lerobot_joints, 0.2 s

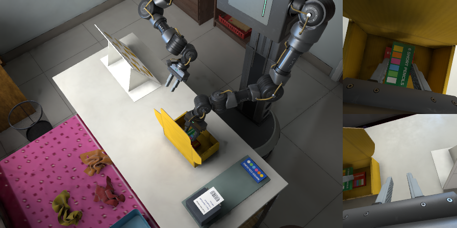R joints 49 33 -93 114 -50 -81 146, 461 -181 177, 64 -6 -76, -10 -100 0, 34. L joints 20 0 -38 72 0 -69 32, 554 55 83, 38 -4 -92, -10 -100 0, 51. Torso joints 937. Base. Camera 1098 642 1522, -33 -43 -84, -72 69 -7
{"right_j1.pos": 48.6, "right_j2.pos": 32.8, "right_j3.pos": -93.0, "right_j4.pos": 113.5, "right_j5.pos": -49.6, "right_j6.pos": -80.6, "right_j7.pos": 145.6, "right_grip.pos": 30, "left_j1.pos": 19.7, "left_j2.pos": -0.4, "left_j3.pos": -37.9, "left_j4.pos": 72.2, "left_j5.pos": 0.5, "left_j6.pos": -69.0, "left_j7.pos": 32.4, "left_grip.pos": 46, "t1.pos": 937.4, "forward.pos": 0.0, "left.pos": 0.0, "turn_left.pos": 0.0}

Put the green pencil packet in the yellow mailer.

{"right_j1.pos": 48.6, "right_j2.pos": 32.8, "right_j3.pos": -93.0, "right_j4.pos": 113.5, "right_j5.pos": -49.6, "right_j6.pos": -80.6, "right_j7.pos": 145.6, "right_grip.pos": 30, "left_j1.pos": 20.0, "left_j2.pos": -0.9, "left_j3.pos": -38.4, "left_j4.pos": 67.7, "left_j5.pos": 1.0, "left_j6.pos": -65.1, "left_j7.pos": 32.5, "left_grip.pos": 44, "t1.pos": 937.3, "forward.pos": 0.0, "left.pos": 0.0, "turn_left.pos": 0.0}
